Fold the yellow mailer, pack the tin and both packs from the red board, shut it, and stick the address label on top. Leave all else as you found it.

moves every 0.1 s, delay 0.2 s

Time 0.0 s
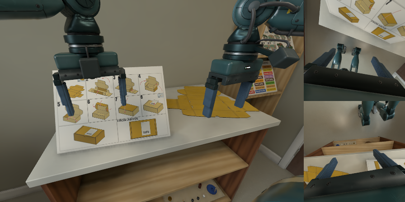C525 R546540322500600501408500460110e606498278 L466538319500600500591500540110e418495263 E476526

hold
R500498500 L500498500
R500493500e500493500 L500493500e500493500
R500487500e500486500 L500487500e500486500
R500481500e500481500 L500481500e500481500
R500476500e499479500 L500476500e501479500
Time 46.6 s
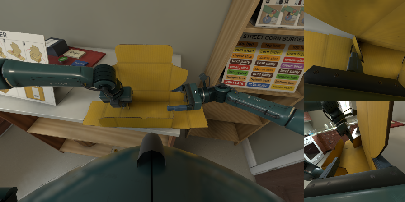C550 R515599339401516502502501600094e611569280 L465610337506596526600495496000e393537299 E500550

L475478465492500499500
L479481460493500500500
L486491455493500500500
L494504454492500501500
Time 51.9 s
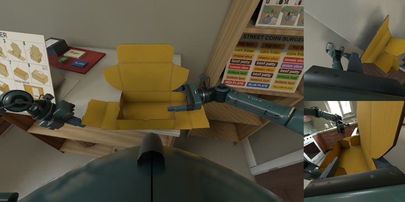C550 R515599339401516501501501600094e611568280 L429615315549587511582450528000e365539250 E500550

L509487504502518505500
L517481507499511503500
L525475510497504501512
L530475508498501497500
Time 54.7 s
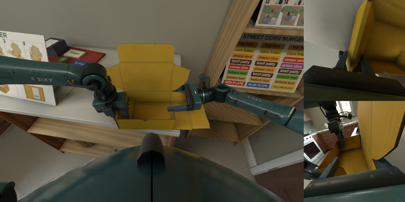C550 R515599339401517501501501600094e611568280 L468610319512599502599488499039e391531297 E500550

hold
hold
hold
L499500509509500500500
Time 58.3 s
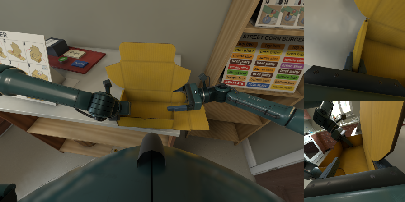C550 R515599339402517502502500600094e612568280 L466614333503585553600499497011e396534301 E500550

R539491502500505498500 L499506501501498502500
R537498506500502498481e512487490
R533504509500500497500
R530507510499500496483
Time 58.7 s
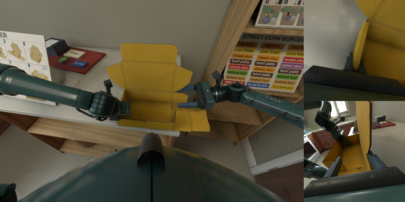C549 R528596339402520508508500600074e618564274 L466614333503585552600499496010e397534301 E500550

R526508510499500496500 L499505501
R521508511500500496483
R514508511500500496500
R508508510500500497482
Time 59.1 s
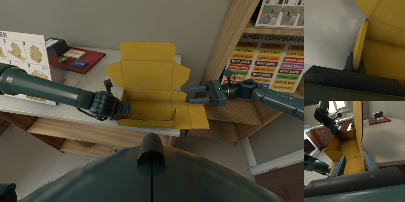C550 R541598343404526508508500600048e620561273 L466614333502585552600500497009e397534302 E500550

R504508510500500497500
R502507511499500497482
R501507511499500498500
R501507510500500498483
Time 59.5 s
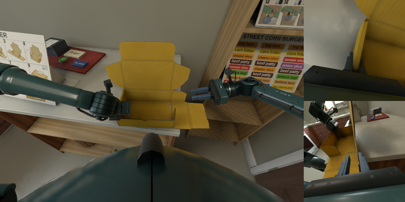C550 R544601347405530508508500600022e619561275 L466614333502585552600500497009e397534302 E500550

R501507510500500497500
R498507510
R483507507500500499500
R469506501
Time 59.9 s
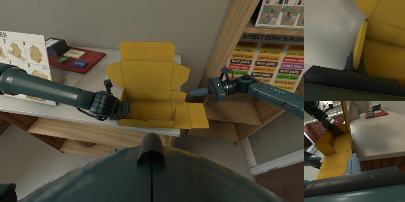C550 R545604351406533507508500600000e616562279 L466614333501585552600500498009e397534302 E500550

R471504485
R480502469
R480501465e514494484
R474501470500501500500
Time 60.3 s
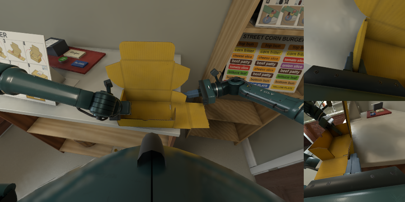C550 R534606348406534508508500600000e614564280 L466614333501586552600500497009e397534301 E500550

R467500484500504500500
R462500497500507500500
R464500513500508500500
R472500524500508500500
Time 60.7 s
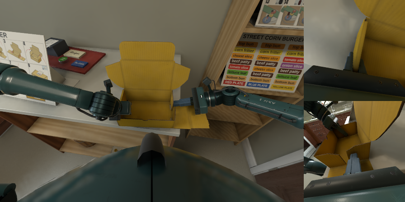C550 R521606338407534512513500599000e617563276 L466614333501585552600500498009e397534302 E500550

R484500519500505500500
hold
hold
R501500501
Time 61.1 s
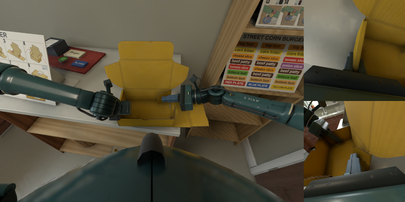C550 R511606345408534520521500598000e611565282 L466614333501586552600500498009e397534302 E500550

hold
R502500499
R513500486500496500500
R526501474500492500500
R538501475502490499500
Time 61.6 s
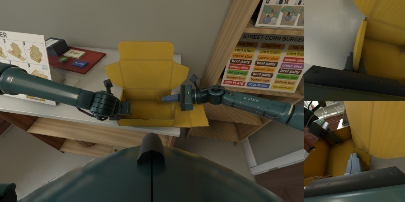C550 R512606345408534520521500598000e612565282 L466614333501586552600500498009e397534302 E500550

R543498482505488497500
R539496489511487492500
R530494494518487488500e511479493
R525492497521486487500
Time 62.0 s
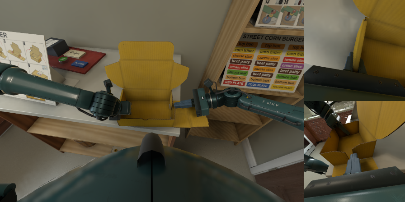C550 R527606335407536509507495600000e619562273 L466614333501585552600500498009e397534302 E500550

R524492498521486486500
R524493498522487486500
R524492499522487487500
R524492499521486487500
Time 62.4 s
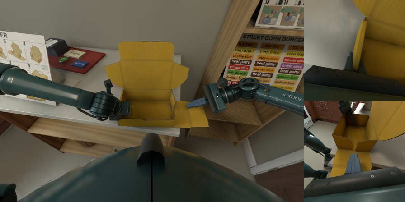C550 R539603332415552503484468593000e624554270 L466614333501586552600500498009e397534302 E500550

R524493500520486487500
R523497500519485486500
R521501499518483486500
R520506499516482486500
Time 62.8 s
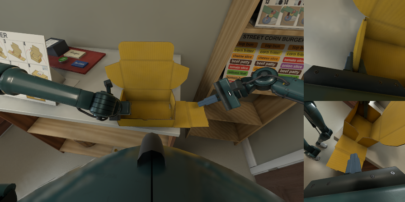C550 R548600332425565506461448576000e627548265 L466614333501586552600500498009e397534302 E500550

R519509499515481486500
R519509499515480486500 L500505501501500497500
R519509500515480486500 L500505501501500495500
R519509500514480485500 L500504501501500494500
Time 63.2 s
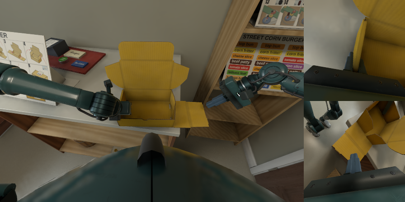C550 R558601331440580507429443543000e628546263 L466614333501586552600500498009e397534302 E500550

R518509500513482486500 L500504501501500494500
R511506500508489492500
hold
hold
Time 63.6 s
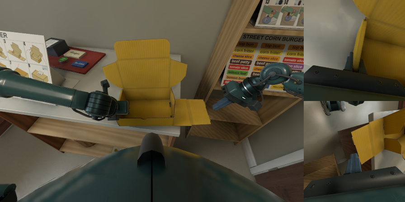C550 R567605331457590510411456507000e629545261 L465614333508585551600493497009e393535299 E500550

R499500500500500500500
hold
R499503502
R496517508500498500500
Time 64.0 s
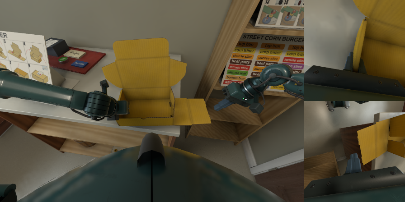C550 R567605330458590511409458503000e629545261 L465614333508585551600492497009e393535299 E500550

R491529513500496500500
R483522511e490509521 L500504501501499499500
R477507505
R477490501
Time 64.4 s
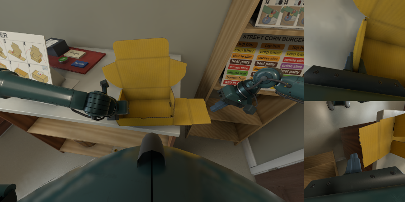C550 R566612333458590510409458500000e627548265 L465614333508585551600492497009e393535299 E500550

R481479500
R474472500 L502505501502500501500
R468471500499499501512 L504505501502500501500
R466474500499499503500e496499510 L503505501502501500500e506501504
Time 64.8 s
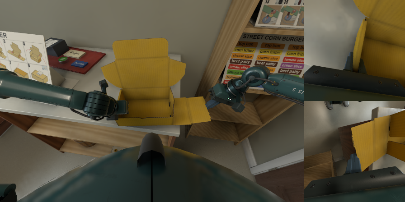C550 R558609335459590511409458501000e624548270 L464614333507586551600493498009e393535299 E500550

R468478501500499505525e492498514 L503505501502501501500e506500503
R476487501500499506500 L503505501502500502500
R484494502500499507522 L503505501502500502500
R489499501500499507500
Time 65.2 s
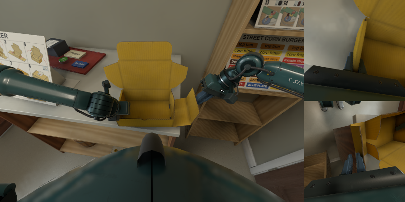C549 R544598335455589510411455500017e621547277 L465615333503586552600498498009e396534301 E500550

R492501501500500507519
R492503501500500506500
R491504502500499506518
R489505502500499506500
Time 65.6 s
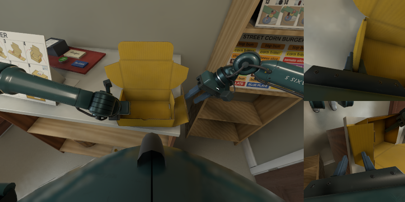C550 R539596336446584510416446499047e621548277 L465614333501586552600500498009e397533302 E500550

R486506501500500506500
R477506501500500505500
R469504502500500503486
R466501502
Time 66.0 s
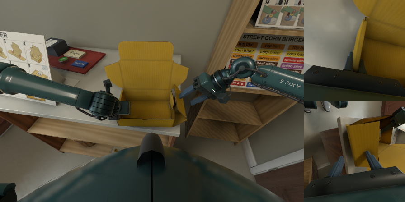C550 R534598336438578509421438498065e620551278 L465614333501586552600500498009e397533302 E500550

R468499501500500497482
R479503501500500491500e482494523
R491508501500501485496
R499512500500502482500
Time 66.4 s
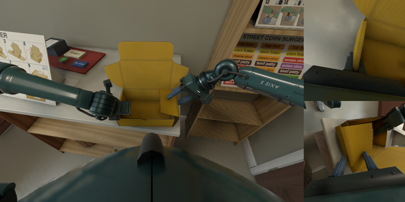C550 R520598336437577509422437498048e614554286 L465614333501586552600500498009e397533302 E500550

R501513500499502481497
R502513500499501481500
R503514500499501481500
R504515500499502481500
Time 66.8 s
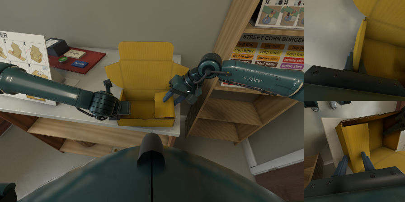C550 R518601336455589510411455500042e606550295 L465614333501586552600500497009e397533302 E500550

R504516501500502481500
R504518502503502482500
R503517504506502484500
R502511503505501490500
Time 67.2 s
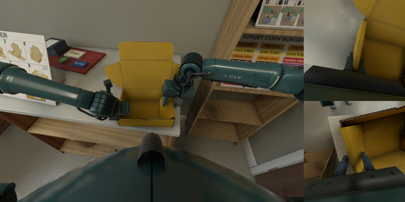C550 R519607336485598510401484503041e596547303 L465614333501586552600500497009e398533302 E500550

R501504502502500496500
hold
hold
R501501500507500499497
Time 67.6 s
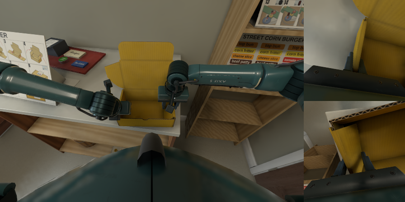C550 R519612337500599516400499504041e590547306 L466614333501586552600500497009e398533302 E500550

R501501499515500499495
R501501499517500500500
R501501499517500500500
R500500499517500500500
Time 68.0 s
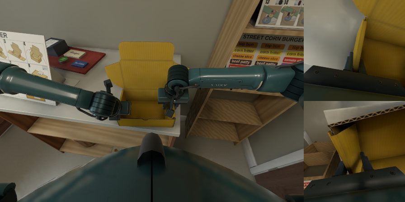C550 R519612337501596527400500504036e590547305 L466614333502586552600500497009e397533302 E500550

R501499498516500499488
R503499499510500499500
R504498500503500500486
R505498500
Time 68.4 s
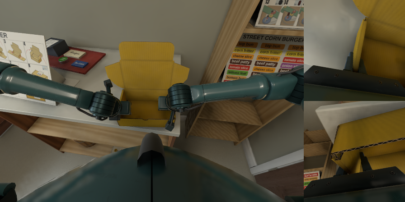C550 R520611336502586551400500504028e592549305 L466614333502586552600500497009e397533302 E500550

R506498500
hold
hold
R502500501500500499494 L498505501501498501508
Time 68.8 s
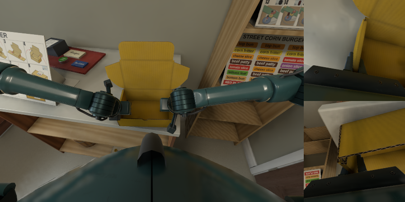C550 R521611336501585553400499504015e593549304 L466614333503585552600499496009e397533302 E500550

hold
hold
hold
R500501500 L499506501
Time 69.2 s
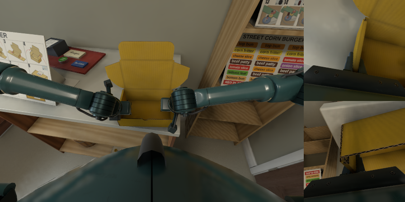C550 R522611336502585553400500504010e594548303 L466614333502585552600499497009e397533302 E500550

R500506500 L499508501
R500512500 L498511501
R500516500499500500497 L498514501
R500520500498499500507 L498517500
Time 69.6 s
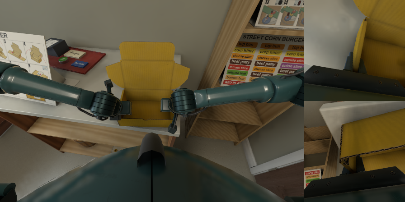C549 R522611336502584554400500504011e594549304 L466614333502586552600500497010e398534302 E500550

R500519500 L498518500
R500518500499499499500
hold
R500516501501499500510 L498517501502499500510
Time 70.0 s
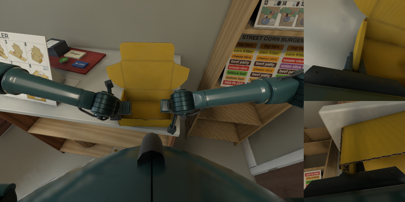C549 R522613337502585553400500505010e593550304 L466615334502586552600500497010e398534303 E500550

R500516501501499500504 L498517501502499500504
hold
R501515502502500498500
hold
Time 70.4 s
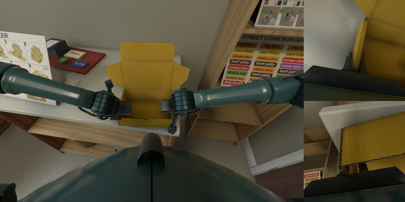C549 R521614337501586552400498504020e594550304 L466615334502586551600499497014e398534303 E500550

hold
L497516502504499501486
hold
hold
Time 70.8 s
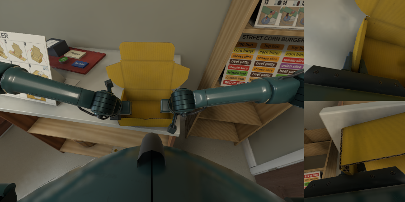C549 R521614336501586551400499504014e594550304 L466615334502586550600499497011e398534303 E500550

hold
L498515501
L498509501
L498504501
L498503501
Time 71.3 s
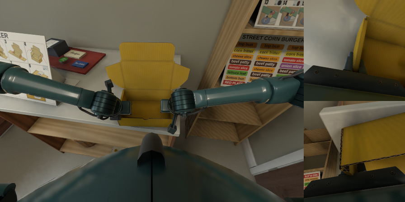C549 R521614336501586551400499504014e594550304 L466615334502586551600500497009e398534303 E500550

hold
L499503502
hold
L499503502503500500510
L499503502503500500505
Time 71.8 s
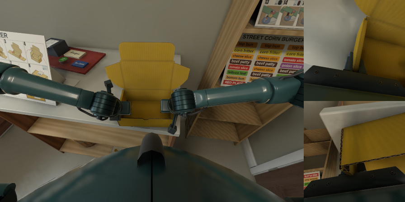C549 R521613336501586551400499503014e594550304 L466615333502586551600500497009e398534302 E500550

hold
hold
R502513502 L499505502
R502508502 L499503504
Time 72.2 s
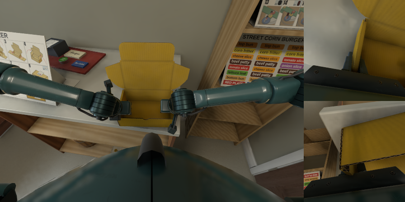C549 R521614336501586551400499503014e594550304 L466614334502585552600499497014e397534302 E500550

R502502502 L500499508501501501500
R502496502 L500496511
R502492501 L501495510501502500500
R501493501
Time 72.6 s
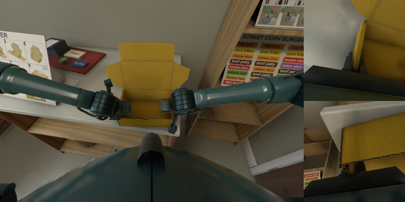C550 R522613336501586551400500504014e594549303 L466613334501585553600500497014e398533302 E500550

L500499501
hold
R500500500500500500495 L500501500500500500495
hold
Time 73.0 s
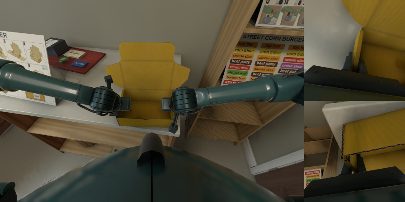C550 R522610336502585553400500504014e594548303 L466612337502585553600500495014e397532301 E500550

hold
hold
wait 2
R502503500 L499502500
R502509500 L499508500
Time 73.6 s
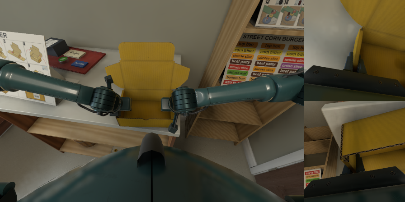C550 R522610336502585553400500504010e594548303 L466612337502585553600500495010e397532301 E500550

R501515500 L499515500
R501521500 L499521500499500500500
R501521500 L498522500
R501520500 L498523500
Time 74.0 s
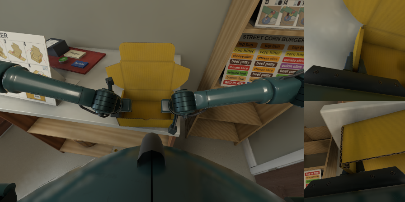C549 R522613336502585553400500504010e594550304 L466614337502584554600500496010e398534303 E500550

R501520500
hold
R501518501502500500504 L498520502501500500504
R501518502 L498520502502500500500
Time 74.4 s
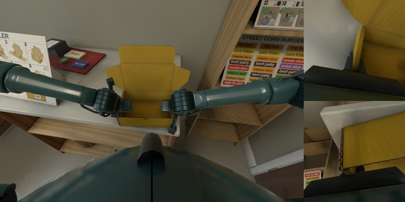C549 R522614337502586552400500505010e594550304 L466615338502586552600500496010e398534303 E500550

hold
hold
hold
R502517502503500498500
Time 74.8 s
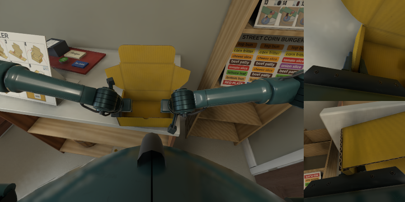C549 R522614336501586551400498505014e594550304 L467615337503586550600499496014e398534303 E500550

L497518503504500501486
hold
hold
hold
L498517503
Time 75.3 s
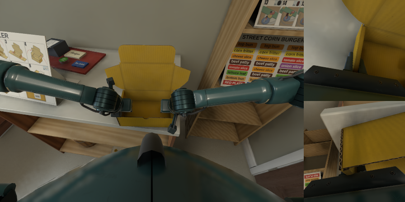C549 R522614336501587550400499504014e594550304 L466615337502587550600500496010e398534303 E500550

L498510503
L498503503
L499502503
L499501503
hold
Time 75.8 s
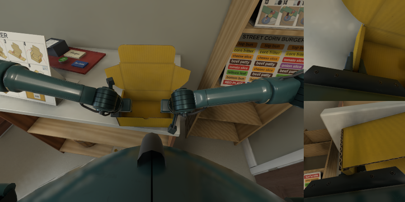C549 R522614336501587550400499504014e594550304 L466615337502587550600500496009e398533303 E500550

hold
R502517503504500499508
hold
hold
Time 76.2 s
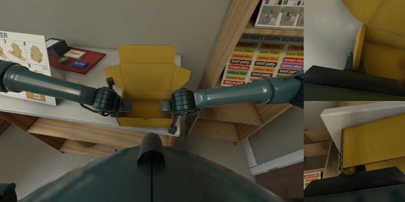C549 R522614336501586550400499504014e594550304 L466615337502587550600500496009e398534303 E500550

hold
R502509499
R502495493
R501480486
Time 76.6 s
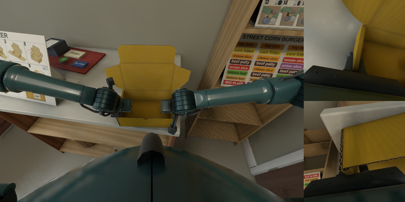C549 R522614336501586550400498504022e594550303 L466615336502586550600500496009e398534303 E500550

R499468485504500499503
R501465487502500499508
R505465489e505477500
R513470491497504504512e518481491 Le501501501
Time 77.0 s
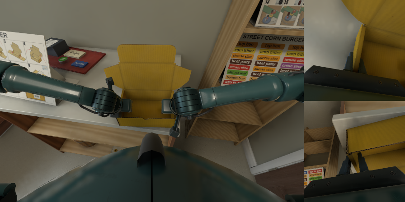C550 R522604329502585552400500504022e595547303 L466614336502586552600500495009e398534302 E500550

R524480491491510513500
R532486492487514519517 L497503508502503500500
R533488492485515520500 L493503518502507500500
R532487491485515520504 L490503524502511500500
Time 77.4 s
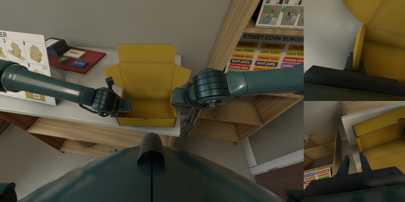C550 R528592325498588547401491511030e604539298 L467614336502586551600500496009e398533302 E500550

R532487492485516520500 L489503525501512500500
R532487492485516520504 L489503526501512500500
R531486493485515520500 L490502526501512500500
R531485493485515520505 L489502526501512500500
